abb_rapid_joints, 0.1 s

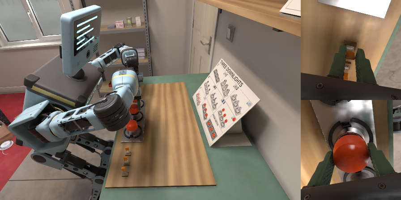R joints 144 15 -93 111 107 -85 5, 397 -1 86, 2 0 -100, -100 -1 -2, 57. L joints 141 60 -95 133 -78 92 -18, 385 245 56, -1 1 -100, -100 0 1, 18. Torso joints 287. Base. Camera 552 -724 643, -6 82 -57, 100 2 -8
T_ROB_R: MoveAbsJ [144.0,14.9,-93.1,111.4,107.4,-85.2,4.9], vmax, fine, tool0;
T_ROB_R: g_MoveTo 56.8;
T_ROB_L: MoveAbsJ [140.7,60.5,-95.3,132.9,-77.9,91.6,-17.8], vmax, fine, tool0;
T_ROB_L: g_MoveTo 17.7;
Set_torso [286.7];
Set_base [0.0,0.0,0.0];

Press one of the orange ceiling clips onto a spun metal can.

T_ROB_R: MoveAbsJ [142.6,14.8,-95.7,111.7,106.2,-83.0,4.8], vmax, fine, tool0;
T_ROB_R: g_MoveTo 46.4;
T_ROB_L: MoveAbsJ [140.6,60.4,-95.3,132.7,-78.0,91.5,-18.0], vmax, fine, tool0;
T_ROB_L: g_MoveTo 0.2;
Set_base [0.1,0.0,0.0];
